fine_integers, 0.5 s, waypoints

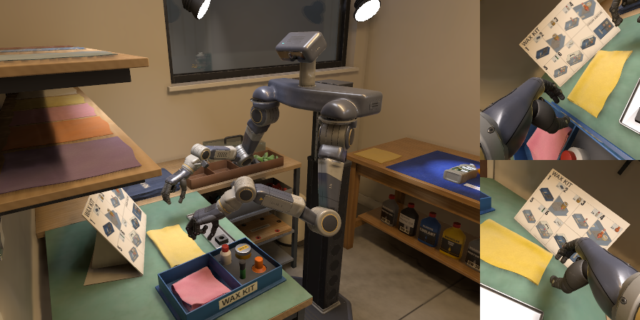R 526 -251 918, 23 15 -96, 97 0 24, 36, tips 15 21 124, 24 73 126, 6 72 126, -10 40 66, -22 39 59. L 552 68 926, 16 -12 -98, -83 52 -19, 36, tips 15 -21 124, 24 -72 125, 6 -73 125, -10 -40 66, -21 -39 59. Base. Camera 955 988 1576, -49 -80 -35, -85 53 -3
52576,-25119,91831,21397,21755,4256,3627,1515,2126,12421,2417,7263,12560,596,7244,12552,-994,4011,6564,-2157,3885,5902,55177,6750,92636,-14801,26651,-2732,3603,1489,-2119,12403,2354,-7192,12546,624,-7252,12522,-993,-4013,6583,-2133,-3888,5925,0,0,0

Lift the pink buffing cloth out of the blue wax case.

52297,-25388,96863,24249,22089,7437,3612,1529,2107,12422,2414,7270,12558,593,7251,12548,-997,4016,6581,-2088,3912,5848,58036,15036,94262,-6295,30414,-1372,3624,1501,-2096,12405,2357,-7262,12472,622,-7258,12518,-994,-4011,6590,-2109,-3891,5934,-2,11,2
